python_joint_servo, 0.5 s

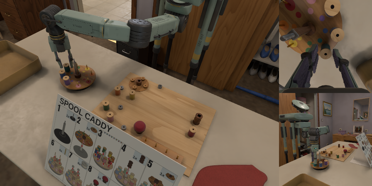R joints -3 103 91 79 76 91 52, 696 -360 83, 0 0 -100, 79 -61 0, 36. Torso joints 593. Base. Camera 1168 325 709, -60 -32 -73, -52 85 5
arm.servo_j([-0.051, 1.804, 1.593, 1.383, 1.332, 1.589, 0.899])
arm.gripper.move(0.036)
torso.move(0.593)
base.move(0.000, 0.000, 0.000)

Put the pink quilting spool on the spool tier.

arm.servo_j([-0.092, 1.915, 1.504, 1.265, 1.252, 1.730, 1.020])
arm.gripper.move(0.043)
